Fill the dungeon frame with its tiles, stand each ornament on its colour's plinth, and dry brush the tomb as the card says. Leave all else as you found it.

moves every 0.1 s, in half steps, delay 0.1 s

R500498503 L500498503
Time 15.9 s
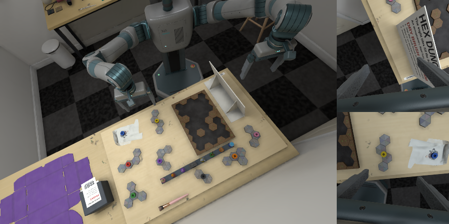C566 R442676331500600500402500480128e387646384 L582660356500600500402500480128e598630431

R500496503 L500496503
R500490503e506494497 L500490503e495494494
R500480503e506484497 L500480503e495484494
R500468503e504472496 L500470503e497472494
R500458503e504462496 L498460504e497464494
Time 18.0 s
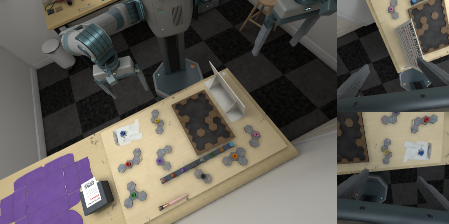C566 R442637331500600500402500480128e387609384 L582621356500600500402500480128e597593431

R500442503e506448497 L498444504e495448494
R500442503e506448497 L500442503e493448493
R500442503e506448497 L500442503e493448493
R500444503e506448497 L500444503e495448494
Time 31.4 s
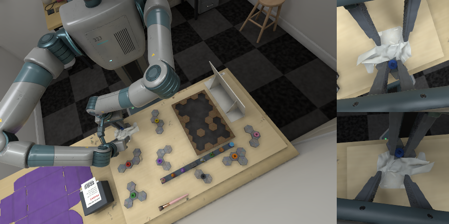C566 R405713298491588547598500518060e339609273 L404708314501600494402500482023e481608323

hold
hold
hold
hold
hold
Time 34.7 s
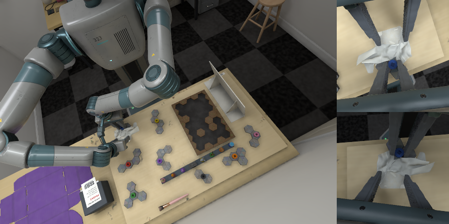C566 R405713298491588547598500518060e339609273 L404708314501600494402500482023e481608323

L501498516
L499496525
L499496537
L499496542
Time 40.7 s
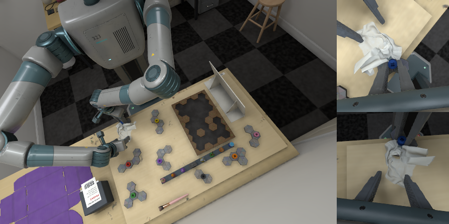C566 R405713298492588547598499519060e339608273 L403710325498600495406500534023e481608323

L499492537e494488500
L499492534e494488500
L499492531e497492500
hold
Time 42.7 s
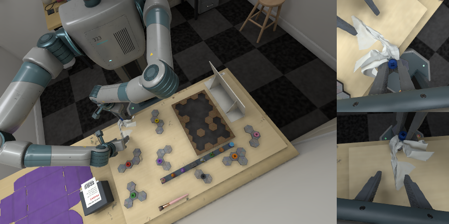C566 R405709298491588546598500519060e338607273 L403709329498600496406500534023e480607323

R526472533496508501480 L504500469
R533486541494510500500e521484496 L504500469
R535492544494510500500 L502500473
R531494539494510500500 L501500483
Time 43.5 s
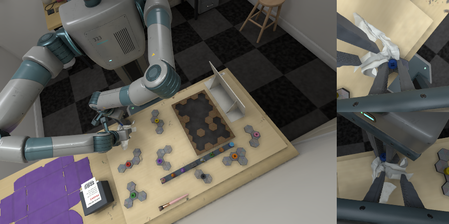C566 R413704308495591542599500510040e342601273 L403710321498600495406500534023e482607323

hold
hold
hold
R506500492 L506500492
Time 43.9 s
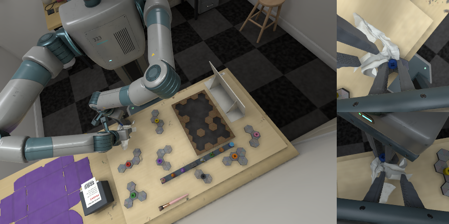C566 R413704308496591542599500510040e342601273 L403710321498600495406500534023e482607323

R512500481 L512502481
R515500472 L515504472
R515498472 L517506471
R511498482 L513508479
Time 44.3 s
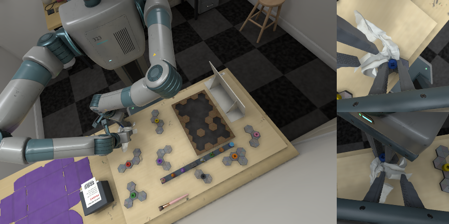C566 R415704304496590542599500510040e343602273 L405710318498600495406500534023e483608323

L507510488500500500519
L503508497
hold
L500502503497500500500
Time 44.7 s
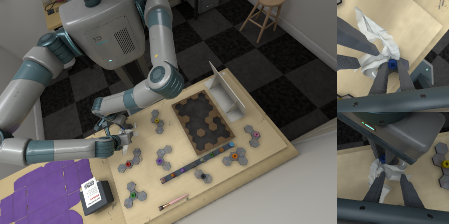C566 R416704303496590542599500510040e344602273 L406712315498600496406500534023e484609323

hold
hold
hold
hold
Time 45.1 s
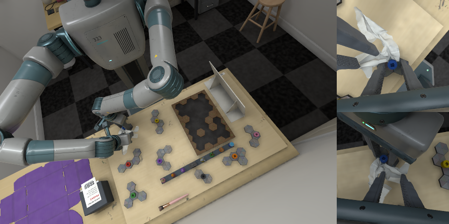C566 R416704302496590542599500510040e344602273 L406712315498600495406500534042e484609323

hold
L501496504493500504500
R501498504499500501500 L503494506484502507500e510484502
R501500507494498500500 L504494507473502509500
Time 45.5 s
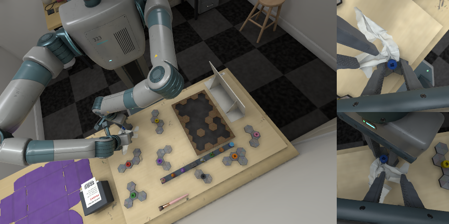C566 R416704302496590542599500510040e344602273 L406712316498600493406500534042e484609323

R500502511487494498500 L505492509466504513500
R498504518480490497500 L502494511466504513500
R497504520475488496500 L504494510468504513500
R499504520477488496500 L501502507478502509500
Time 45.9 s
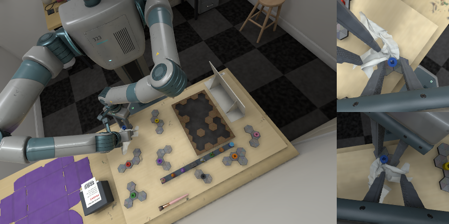C566 R415705304495593535599500514040e345600272 L407711317491596475407500536042e487607324

R500504514482492498500e510496499 L500510506
hold
R500500503494498500500
hold
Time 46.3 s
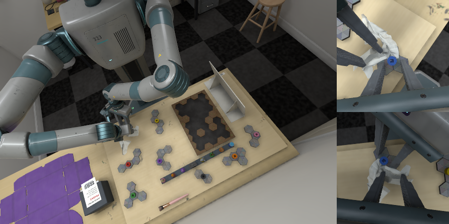C566 R415706306495597526598500518040e347598272 L407712317487594468407500536042e489609324

hold
hold
L500506503
hold
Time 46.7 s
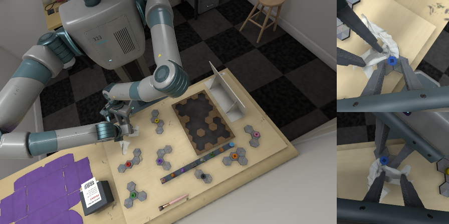C566 R415706306495597525598500519040e347598272 L407712317488594468407500536042e488609324

hold
hold
hold
hold
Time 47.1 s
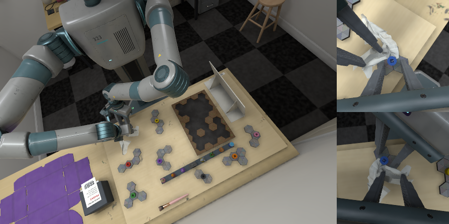C566 R415706306495597525598500519040e347598272 L407712317488594468407500536042e488609324

hold
hold
hold
hold
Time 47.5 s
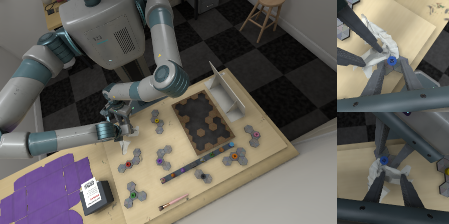C566 R415706306495597525598500519040e347598272 L407712317488594468407500536042e488609324

hold
hold
hold
hold
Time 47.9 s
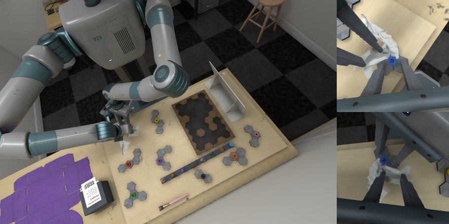C566 R415706306495597525598500519040e347598272 L407712317488594468407500536042e488609324

hold
hold
hold
hold
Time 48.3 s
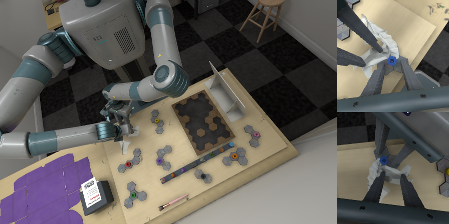C566 R415706306495597525598500519040e347598272 L407712317488594468407500536042e489609324

hold
hold
hold
hold
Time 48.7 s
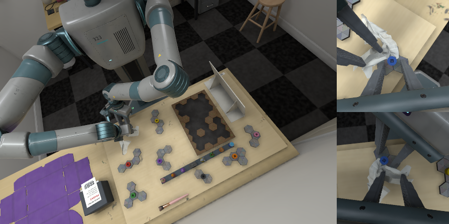C566 R415706306495597525598500519040e347598272 L407712317488594468407500536042e489609324

hold
hold
hold
hold
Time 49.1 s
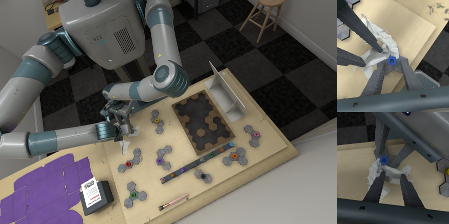C566 R415706306495597525598500519040e347598272 L407712317488594468407500536042e489609324

hold
hold
hold
hold
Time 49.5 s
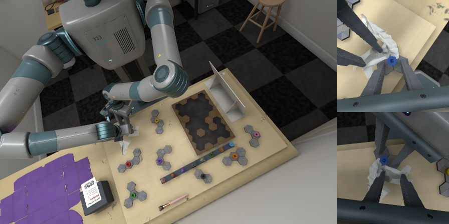C566 R415706306495597525598500519040e347598272 L407712317488594468407500536042e489609324

hold
hold
hold
hold
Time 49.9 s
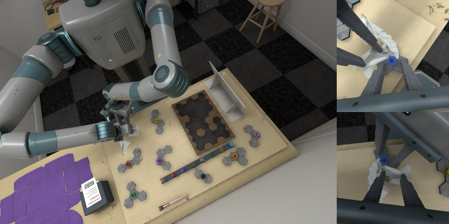C566 R415706306495597525598500519040e347598272 L407712317488594468407500536042e489609324

hold
hold
hold
hold
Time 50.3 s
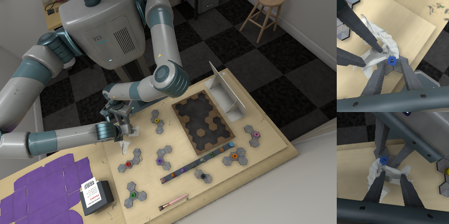C566 R415706306495597525598500519040e347598272 L407712317488594468407500536042e489609324

hold
hold
hold
hold
